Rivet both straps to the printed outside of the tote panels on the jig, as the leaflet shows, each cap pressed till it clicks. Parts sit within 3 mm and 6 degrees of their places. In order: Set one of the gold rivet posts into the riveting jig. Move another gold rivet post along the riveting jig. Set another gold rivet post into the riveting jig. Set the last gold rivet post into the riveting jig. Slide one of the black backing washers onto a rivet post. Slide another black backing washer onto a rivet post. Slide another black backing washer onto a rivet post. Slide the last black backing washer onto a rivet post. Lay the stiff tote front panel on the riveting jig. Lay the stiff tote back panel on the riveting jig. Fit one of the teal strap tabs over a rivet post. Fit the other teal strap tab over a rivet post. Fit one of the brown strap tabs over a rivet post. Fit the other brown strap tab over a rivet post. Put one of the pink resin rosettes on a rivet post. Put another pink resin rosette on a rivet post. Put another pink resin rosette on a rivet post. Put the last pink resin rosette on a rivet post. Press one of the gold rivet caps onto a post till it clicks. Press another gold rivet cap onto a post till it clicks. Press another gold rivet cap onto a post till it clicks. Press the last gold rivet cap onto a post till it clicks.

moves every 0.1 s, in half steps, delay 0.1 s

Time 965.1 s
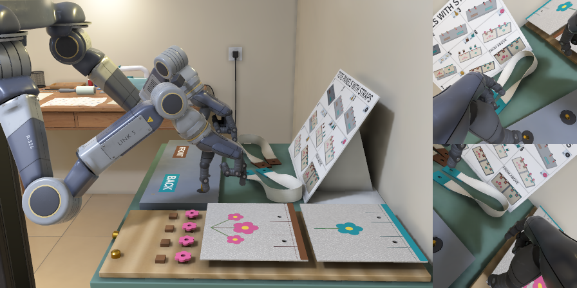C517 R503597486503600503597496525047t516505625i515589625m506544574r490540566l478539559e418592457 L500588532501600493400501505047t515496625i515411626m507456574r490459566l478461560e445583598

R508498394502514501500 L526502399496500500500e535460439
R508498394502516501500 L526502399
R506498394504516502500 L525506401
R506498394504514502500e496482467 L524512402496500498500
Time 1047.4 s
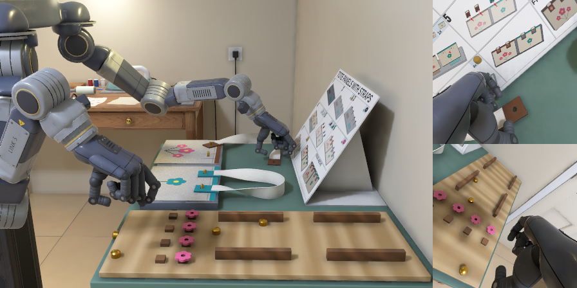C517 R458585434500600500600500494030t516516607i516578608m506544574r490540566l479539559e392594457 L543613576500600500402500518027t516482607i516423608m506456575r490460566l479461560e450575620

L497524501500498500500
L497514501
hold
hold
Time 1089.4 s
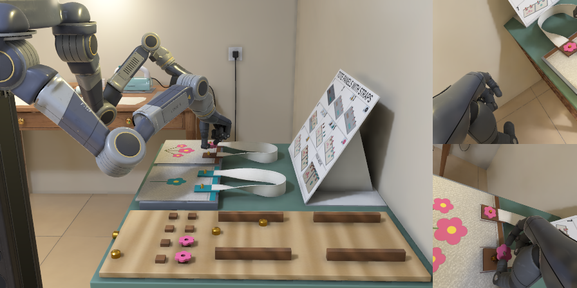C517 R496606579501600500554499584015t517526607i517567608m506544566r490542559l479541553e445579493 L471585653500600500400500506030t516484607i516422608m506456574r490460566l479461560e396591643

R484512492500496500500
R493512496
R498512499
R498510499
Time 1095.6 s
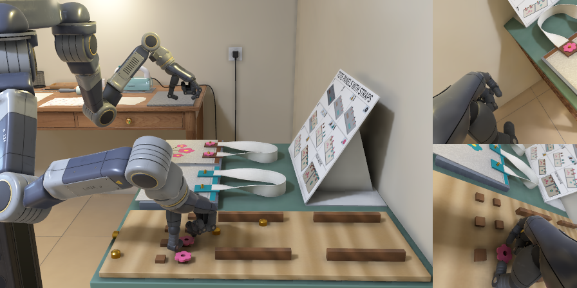C517 R484613450500600500554500584019t517523607i517570608m506543574r490540566l479539560e405587450 L471585653501600500400500506030t516484607i516422608m506456574r490460566l479461560e396591643

Rt500500499i500499500
Rt500500499i500498499m500500499r500500499l500500499
Rt500502498i500497498m500500497r500500497l500500497
Rl501500497
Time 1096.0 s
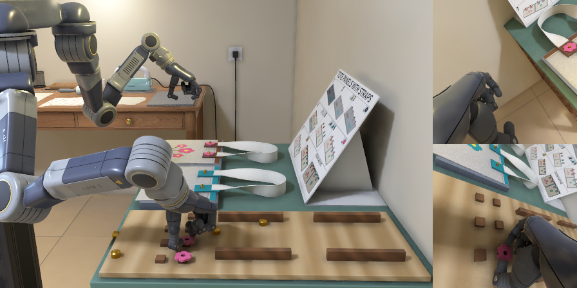C517 R484613450500600500554500584016t517525606i517567608m506543574r490540566l479539559e405587450 L471585653501600500400501506030t516484607i516422608m506456574r490460566l479461560e396591643

Rt500504499i500496499m500500497r500500497
Rm500500497r500500497l501501498
Ri501495499m500500497l500500498
Rm500500497r500500497l500500498
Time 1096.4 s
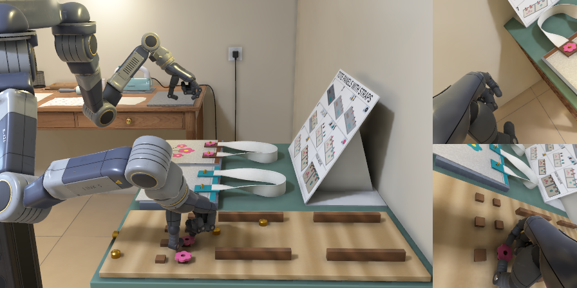C517 R484612450500600500554500584015t517526606i517567607m506544570r490540562l479539556e405587450 L471585653501600500400501506030t516484607i516422608m506456574r490460566l479461560e396591643

R497496501m500500497l500500498
R499474506m500500497r500501497l500501498
R501452516m500500497l500501498
R505452552t500501499i500497499m500501498l500501499
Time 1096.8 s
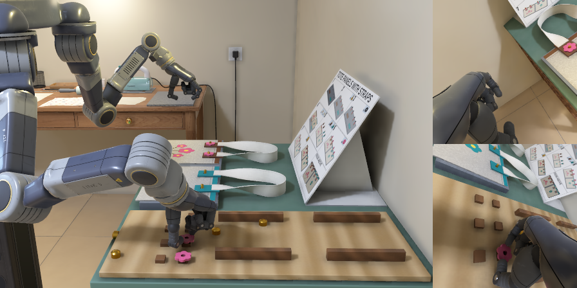C517 R484610451500600500554500584015t517526607i518567608m506544566r490540559l479540553e406587450 L471585653500600500400500506030t516484607i516422608m506456574r490460566l479461560e396591643

R508464587m500501501r500501500
R511478604m500500502r500501501l500500501e512512521
R511490608m500500503r500500502l500500502e513512524
R511496608e515514528
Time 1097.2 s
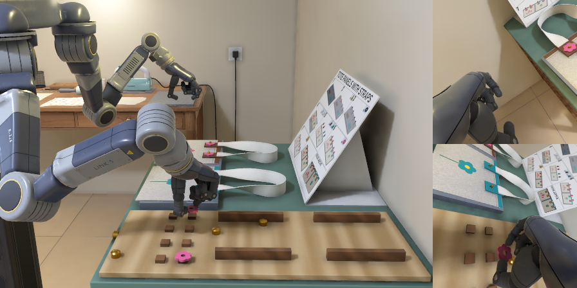C517 R486602467500600500554500584015t517526606i517567608m506544566r490542558l478541553e409588452 L471585653500600500400500506030t516484607i516422608m506456574r490460566l479461560e396591643

R512500606e520512528
R512500606e522508527
R511500608e525506526
R511498608e530502526
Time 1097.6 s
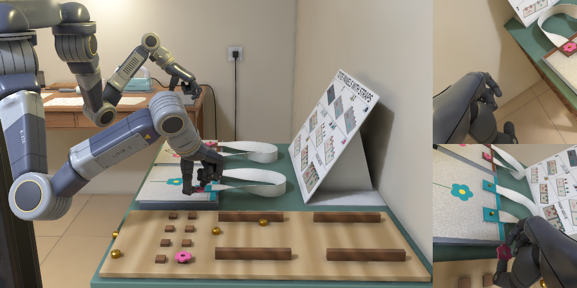C517 R488602492500600500554500584015t517526606i517567608m506544567r490541560l478541554e413590458 L471585653500600500400500506030t516484607i516422608m506456574r490460566l479461560e396591643

R510498606e534498526
R510500606e537496525
R510500606
R510502606
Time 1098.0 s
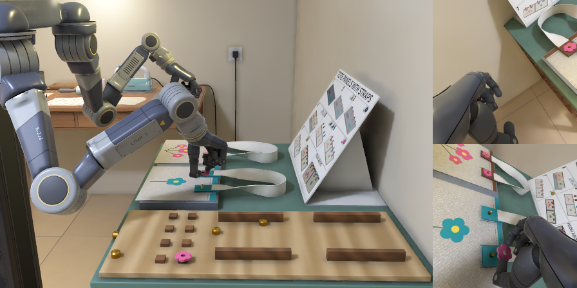C517 R491602516500600500554500584015t517526606i517567608m506544567r490541560l478541554e420590464 L471585653500600500400500506030t516484607i516422608m506456574r490460566l479461560e396591643

R511504599
R508512573t500502499i501496498
R505518545m500500499r499501499l501500499
R499514520m500500498
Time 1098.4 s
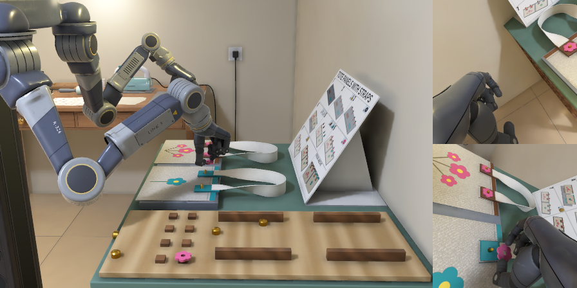C517 R494604537500600499554500584015t517526606i517567608m506544567r490541560l478541554e429588471 L471585653500600500400500506030t516484607i516422608m506456574r490460566l479461560e396591643

Rt500501500i500497499m500500499
Rm500500501l500500501
Rr500499501
Rt500501499
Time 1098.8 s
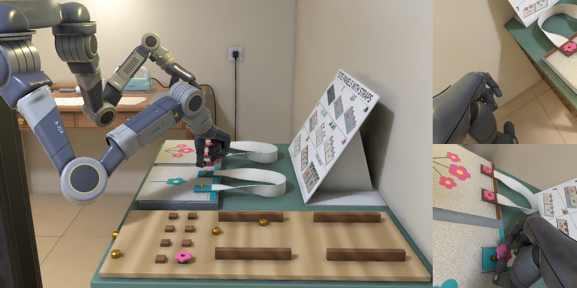C517 R494605540500600500554500584015t517526607i517567608m506544566r490542559l479541554e429589472 L471585653501600500400501506030t516484607i516422608m506456574r490460566l479461560e396591643

hold
R499498497
hold
hold
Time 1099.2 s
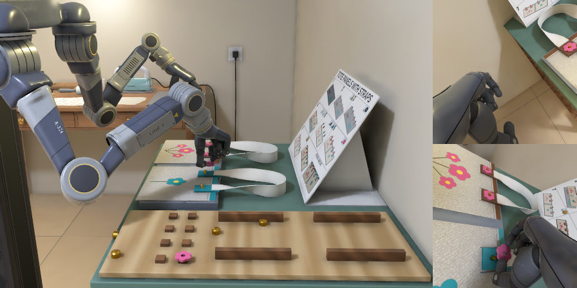C517 R494605540500600500554500584015t517526607i517567608m506544567r490541560l478541554e429589472 L471585653500600500400500506030t516484607i516422608m506456574r490460566l479461560e396591643

hold
R487508494496500494500
R479514492495502488500
R484512496496502491500
R494512499
